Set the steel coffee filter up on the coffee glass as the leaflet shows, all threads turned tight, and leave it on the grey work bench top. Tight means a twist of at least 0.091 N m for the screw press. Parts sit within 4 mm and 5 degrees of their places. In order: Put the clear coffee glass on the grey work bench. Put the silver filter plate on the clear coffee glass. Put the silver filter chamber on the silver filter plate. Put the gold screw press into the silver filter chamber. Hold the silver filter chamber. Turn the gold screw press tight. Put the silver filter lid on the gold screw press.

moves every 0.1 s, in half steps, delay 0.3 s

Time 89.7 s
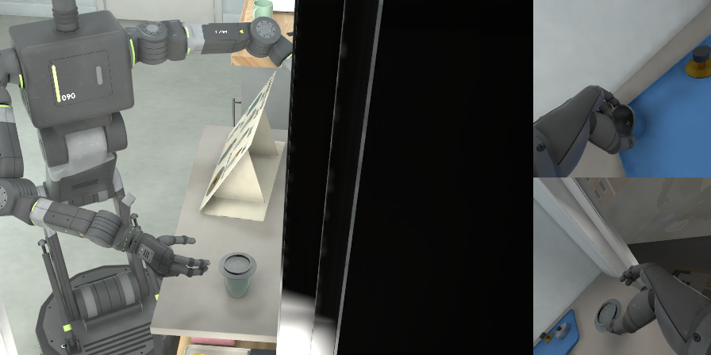C536 R465785561586534538541500409077t515501624i524592625m507593625r490540567l479539560e345778602 L580814689500600500402500521034t515487624i514419625m506456567r490460559l479460554e500726735

L455424448500514500500m500499498r500499499l500499499
L441438428502520499500
L430456413502524499500
L427468406500526500500i504530493r499499499
L425476407498526501500
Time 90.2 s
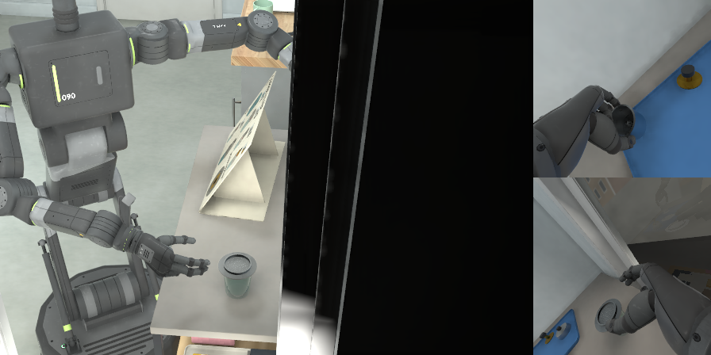C536 R465785561586534538541500409077t515501624i524592625m507593625r490540567l479539560e345778602 L574800682500600500404500527034t515487624i514419625m506455563r490458557l478458551e498723741

L424482405500526500500
L422484406501526502500t501470494
L425484407501526502500
L424484405498526501500e516498458
L424486405500526500500e515496451
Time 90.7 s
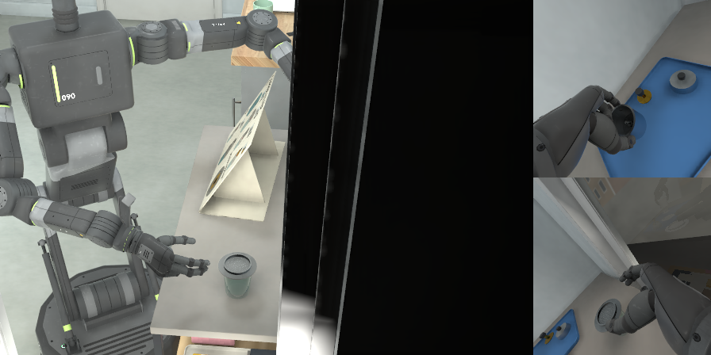C536 R465785561586534538541500409077t515501624i524592625m507593625r490540567l479539560e345778602 L559794661501600500411501546034t515487624i515419625m506455562r490457556l478458551e499723739

L424484405500526500500
L425484407500526500500
L422482406498526501500
L422484406500526500500
L422484406500526500500e507498429
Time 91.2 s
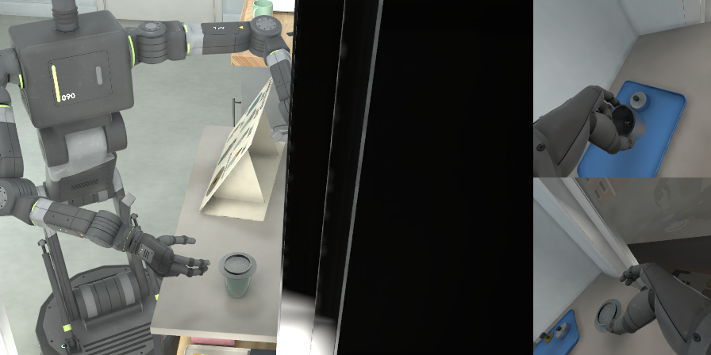C536 R465785561586534538541500409077t515501624i524592625m507593625r490540567l479539560e345778602 L541791637501600501423500564035t514487624i515420625m506455562r490457556l478458551e502723728

L424484405500526500500e505492423
L424484405500526500500
L425484407500526500500
L425484407498526501500
L425484407498524501500
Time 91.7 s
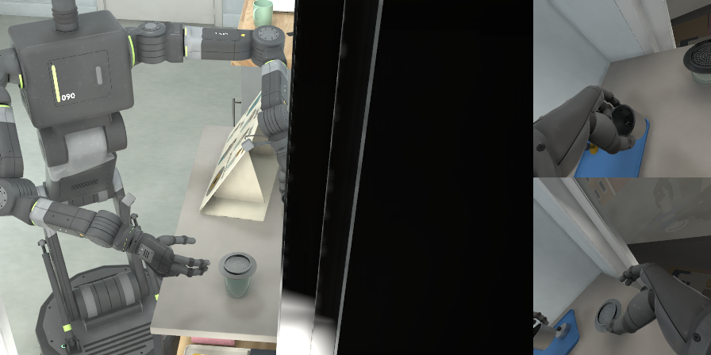C536 R465785561586534538541500409077t515501624i524592625m507593625r490540567l479539560e345779602 L520787611500600500442500581035t514487624i515420625m506455562r490457556l478458551e504723706

L425484407500524500500
L422486406500526500500e477494410
L427492410500526500500
L432500417497524499500
L448512438497516499500
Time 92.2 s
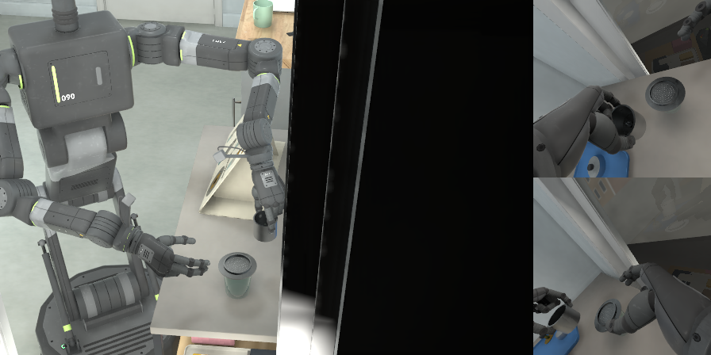C536 R465785561586534538541500409077t515501624i524592625m507593625r490540567l479539560e345779602 L504785590500600501459499591035t514487624i515420625m506455562r490457556l478458551e502723689

L467522462499510498500
L486520484500504500500
L494508496
hold
L496496502
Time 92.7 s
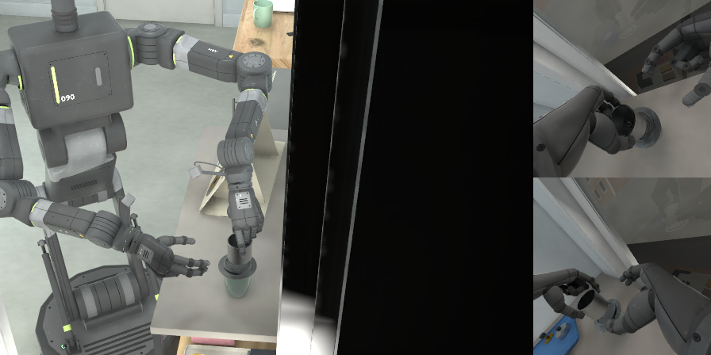C536 R465785561586534538541500409077t515501624i524592625m507593625r490540567l479539560e345779602 L490787571500600501475499597035t514487624i515420625m506455562r490457556l478458551e495725671

hold
hold
L496500502
L495502504499502498500
L495502504
L495502504t503470493
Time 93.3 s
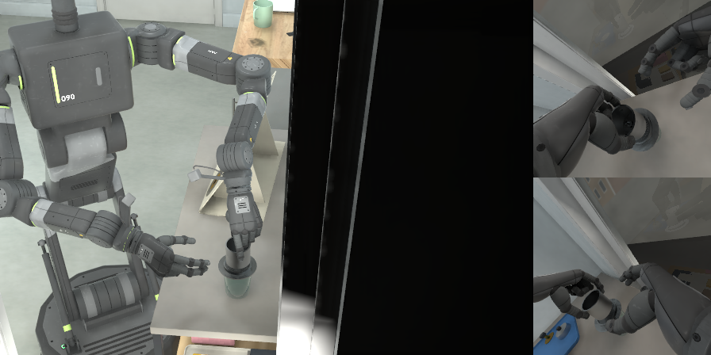C536 R465785561586534538541500409077t515501624i524592625m507593625r490540567l479539560e345779602 L489788571500600500475500597035t514487624i515420625m506455562r490457556l478458551e495725671

L495504504498500501500
L497508503
L498508501
L498508501
L496508500
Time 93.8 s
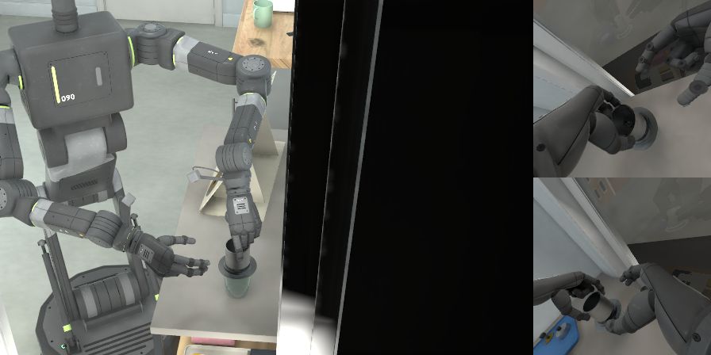C536 R465785561586534538541500409077t515501624i524592625m507593625r490540567l479539560e345779602 L489789571501600500476500597035t514487624i515420625m506455562r490457556l478458551e495726672

L496508502
L496506502
L498506501
L496496502
L496496502
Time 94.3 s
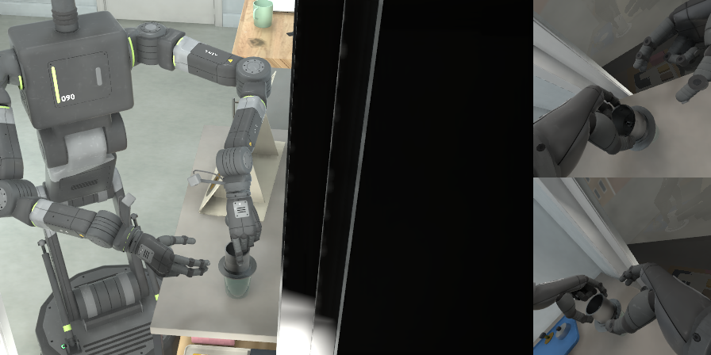C536 R465785561586534538541500409077t515501624i524592625m507593625r490540567l479539560e345779602 L489792571500600499476501597035t514487624i515420625m506455562r490457556l478458551e495728672

hold
hold
hold
hold
Lt502479497i502521497
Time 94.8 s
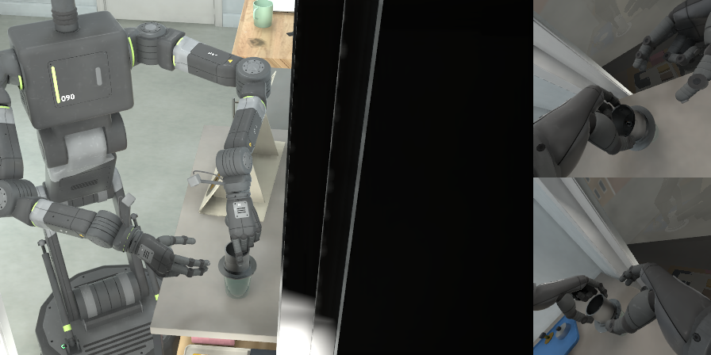C536 R465785561586534538541500409077t515501624i524592625m507593625r490540567l479539560e345779602 L489793571500600499476501597035t514487624i515420625m506455562r490457556l478458551e495728672

L498498501t501494500i501506500
Lt500501500i500499500
Lt500501500i500499500
Lt500501500i500498500
Lt500502500i500498500
Lt500507500i500494500m500501502r500501502l500501501
Lt500510500i500491500m500501507r500501504l501502503
Lt500507500i500494500m500502507l501502506
Lm500501507r500501506l500500504
Lt501500500m500500505l500500502
Lm500499504r500501505l500500502
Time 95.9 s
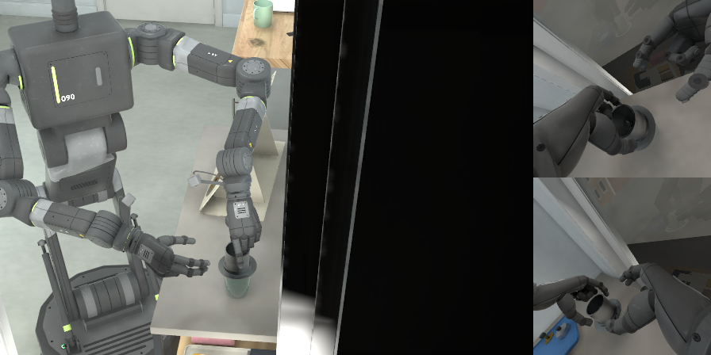C536 R465785561586534538541500409077t515501624i524592625m507593625r490540567l479539560e345779602 L489793571500600499476501597047t514496624i515411626m506456565r490458558l478459552e495728672

Lt500499500r500500502
Lr500500502
Ll501500501
hold
L496482502
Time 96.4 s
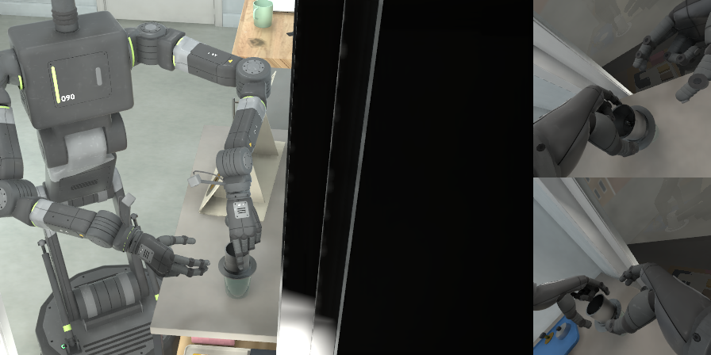C536 R465785561586534538541500409077t515501624i524592625m507593625r490540567l479539560e345779602 L489793571500600499476501597051t515498624i515409626m506456574r490460565l478460558e495728672

L496460502t500499500l500501501
L513444514500496500500t500494500i500505500
L536440532500488500500t500488500i500511500
L564460554502480499500t500488500i500511500
L581484567500474500500t500489500i500511500e524488557
L591508575500472500500t500499500i500503500e523496564
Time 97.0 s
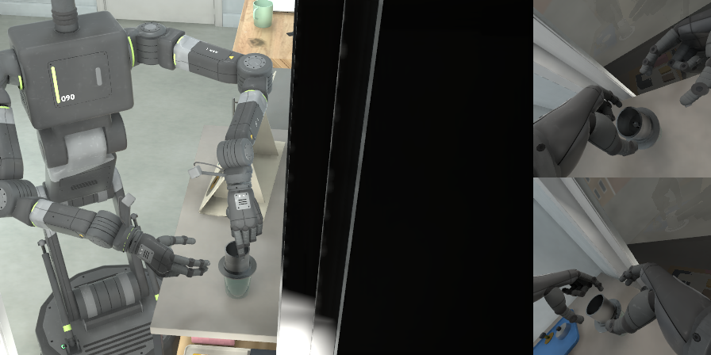C536 R465785561586534538541500409077t515501624i524592625m507593625r490540567l479539560e345779602 L491785573500600499474501597046t515495624i515412626m506456574r490460566l478461559e496725673

L591516575500472500500t501489499i501512499m500500498r500500498l501500498
L591518575500472500500t500499500i500504500m500500501r501500500l501500500
L589520576502472499500t500497500r500500501
L592520577502472499500t500494499i500507499m500501500r499500500
L591520575500472500500t500499500i500499500m500500501r499500500e507504550
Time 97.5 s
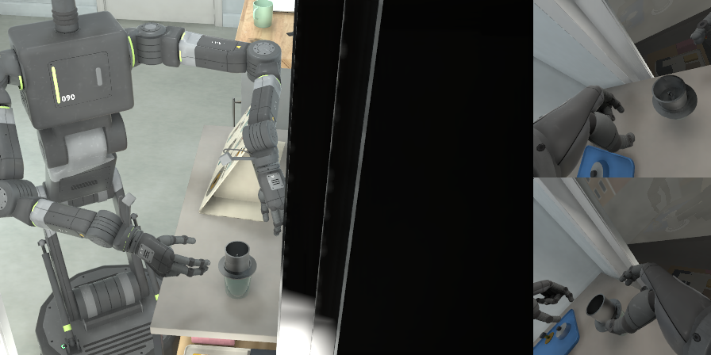C536 R465785561586534538541500409077t515501624i524592625m507593625r490540567l479539560e345779602 L512784590500600499454501589023t515480624i515428625m506456573r490460565l479461559e502723688

L591520575500472500500e505500544
L591520575500470500500m500500501
L592520577502470499500
L589520576502472499500
L592520577500472500500
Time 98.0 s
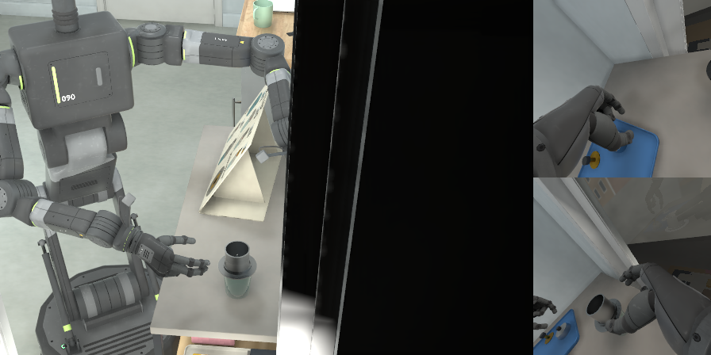C536 R465785561586534538541500409077t515501624i524592625m507593625r490540567l479539560e345779602 L535790608500600500434500575022t515479624i515428625m506456575r490460566l479461559e504725702

L589520576499472498500
L588520574499472498500e499504512
L591522575502472499500
L587526571500472500500
L574534561500476500500
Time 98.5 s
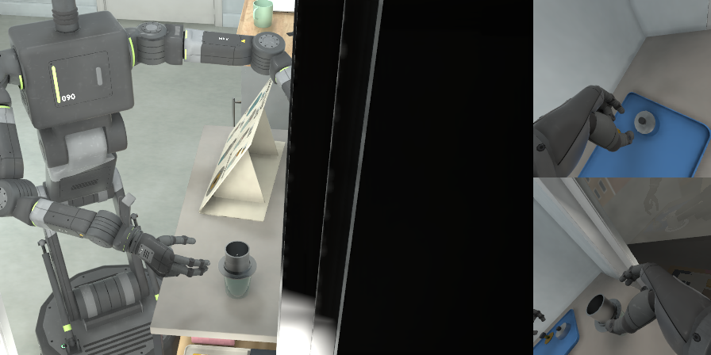C536 R465785561586534538541500409077t515501624i524592625m507593625r490540567l479539560e345779602 L561797629500600500416500554022t515479624i515427626m506457575r490460566l479461559e504727710

L554534546499482498500
L530534528501490497500
L510524513
hold
hold
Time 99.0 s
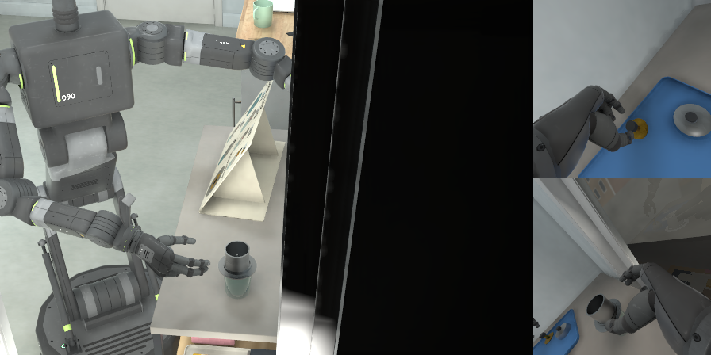C536 R465785561586534538541500409077t515501624i524592625m507593625r490540567l479539560e345778602 L577804642499600500408499539022t515479624i515427626m506457575r490460566l479461559e504730708

L496496502
hold
L496500502
L496514502500498500500
L495528502
L495536502
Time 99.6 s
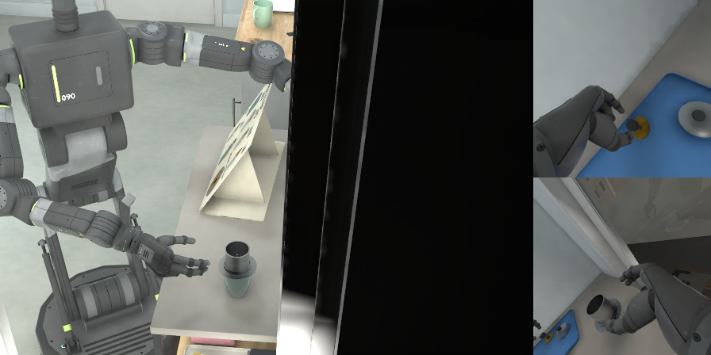C536 R465785561586534538541500409077t515501624i524592625m507593625r490540567l479539560e345779602 L578807643500600500408500538023t515479624i515427626m506457575r490460566l479461559e504732706

L496532502
L497518499
hold
L496496502
Lt500496500i500504500
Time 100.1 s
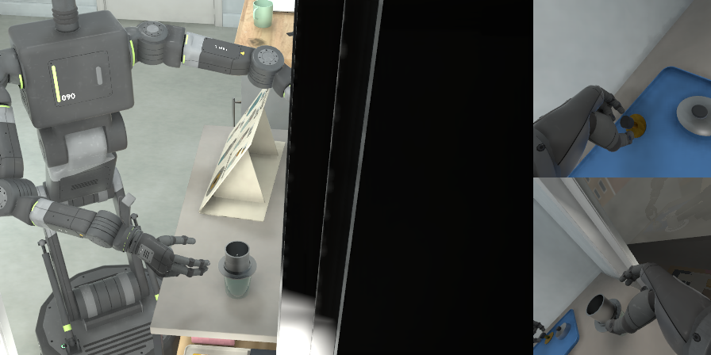C536 R465785561586534538541500409077t515501624i524592625m507593625r490540567l479539560e345778602 L578814643500600501407499537023t515479624i515427626m506457575r490460566l479461559e503736703

Lt500491500i500509500
Lt500497500i500503500m500500499
Lt501492498i501507498m500500498r500500499l500500499
Lt500497500i500505500m499500500r501500500l500500501
Li500504500m500500501l500500501
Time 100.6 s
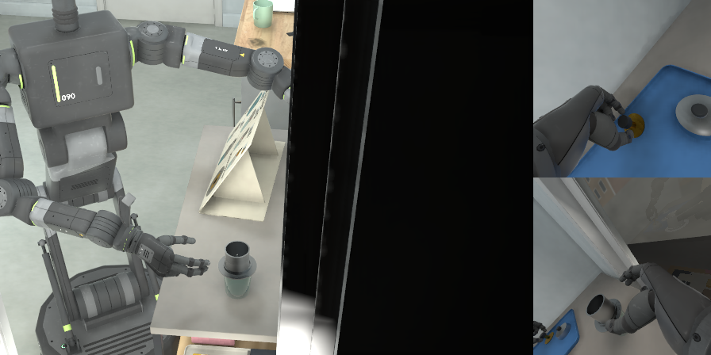C536 R465785561586534538541500409077t515501624i524592625m507593625r490540567l479539560e345778602 L578815643500600500407500537014t515474624i515432626m506457575r490460566l479461559e503736703

Lt500499500i500501500l501500500
Lt501493498i501506498m500500498r500500498l500499498
Lt501488496i502512496m500500497r500500497l501500497
Lm500500497l501500497
Lt501487497i502513496m500500497r500500497l501500497
Li501513496m500500497r500500497
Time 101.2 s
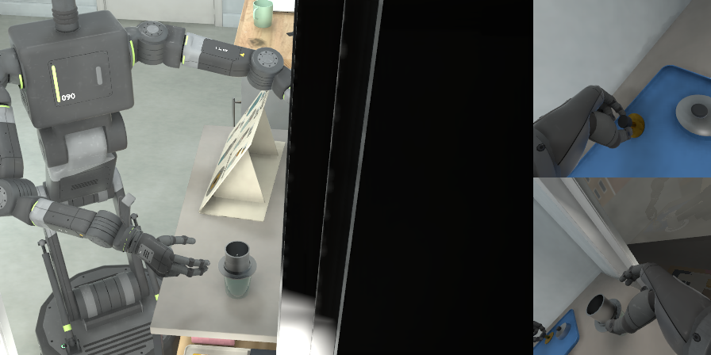C536 R465785561586534538541500409077t515501624i524592625m507593625r490540567l479539560e345778602 L578815643500600500407500537010t515471624i516435625m506457574r491460565l479461559e503736703

Lm500500497l500500498
Lm500500497r499500497l500500498
hold
Lm500500497r500499497l500499498
R507502506 L496484502
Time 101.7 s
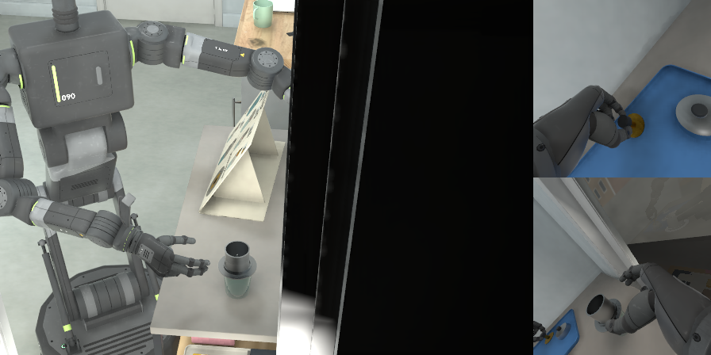C536 R465785561586534538541500409077t515501624i524592625m507593625r490540567l479539560e345778602 L578815643500600501407500537009t515470624i516436625m506457569r491460561l479461555e503736703

R524508513 L496466500m500500497l500499498
R538514520 L488442492497502499500e507468521
R545518521 L474424481497506499500m500499498r499499499l500499499
R547518522 L453422469500512500500
R548516524e547482512 L432426452500520500500
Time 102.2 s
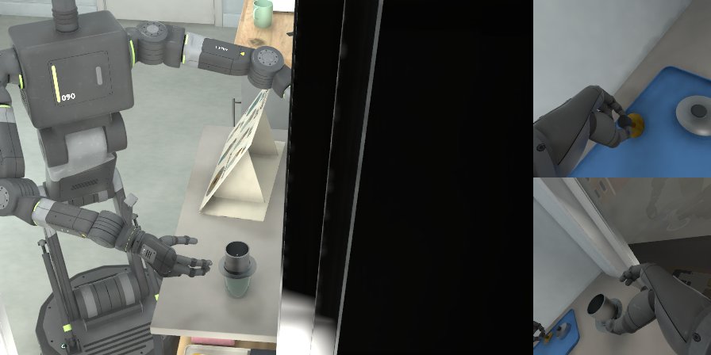C536 R469787562586534538541500409077t515501624i524592625m507593625r490540567l479539560e349778603 L578811643500600500407500537009t515470624i515436625m507456564r491459557l479459552e503733706

R547518522e544476504 L419440438500524500500m500499500r500498499
R547520521e544470500 L414450431500526500500
R542520520e543470498 L411460430501526502500
R537514518e538468496 L410466431501526502500
R523508512e527474497 L408470432500526500500
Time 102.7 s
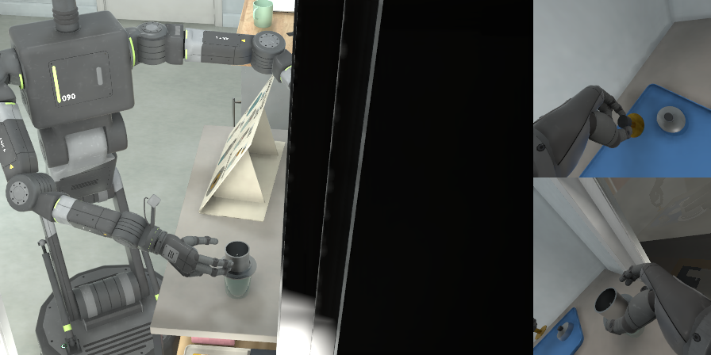C536 R480791568586534538541500409077t515501624i524592625m507593625r490540567l479539560e357776605 L566796634501600499412501548010t515470624i515436625m507455563r490458556l478459551e504726711

L410470431500528500500
R498498501 L410468431500528500500
L409468429500526500500
L409468429500526500500
L410470431500526500500e496488453
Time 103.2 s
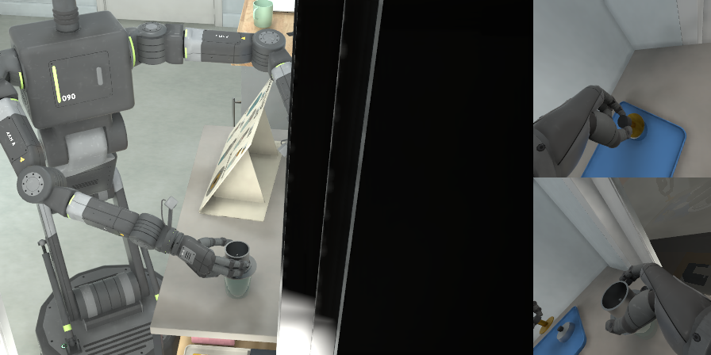C536 R488795571586534538541500409077t515501624i524592625m507593625r490540567l479539560e364770604 L545788617501600500425501567010t515470624i515436625m507455563r490457556l478459551e504724708

L410470431500528500500e495486450
L410468431498528501500e492488444
L410468431498526501500e490492443
L411468430500526500500e487492442
L410470431500526500500e484492435
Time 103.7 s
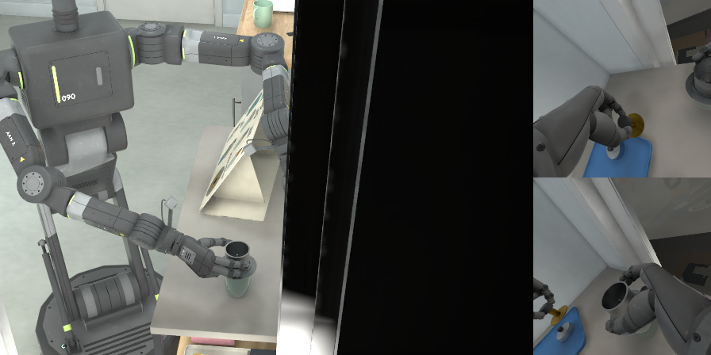C536 R488795571586534538541500409077t515501624i524592625m507593625r490540567l479539560e365770604 L521780597501600500445500583010t515470624i515436625m507455563r490457556l478459551e503721695

L410472431500528500500e479492435
L413478434498526501500e479494435
L423490441500522500500
L441506457500516500500
L462516473500512500500t500487496
